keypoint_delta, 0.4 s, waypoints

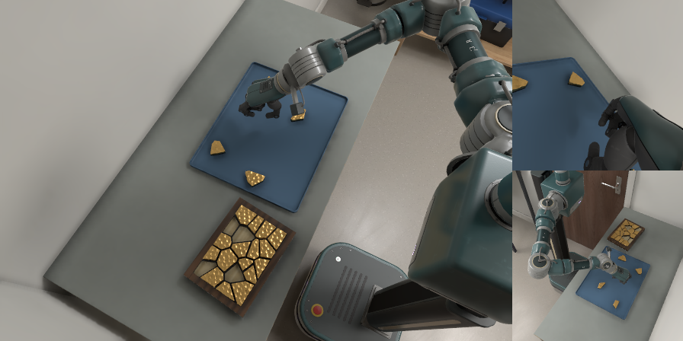R 15 852 559, 0 100 0, -100 0 6, 16, tips 18 25 107, 17 69 107, 6 43 74, -10 40 66, -21 39 59. Base. Camera 1759, 0 91 42, 100 0 0

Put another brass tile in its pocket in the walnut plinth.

R523514628502499486500499513t500500500i500500500m500500500r500500500l499500500 B500500500
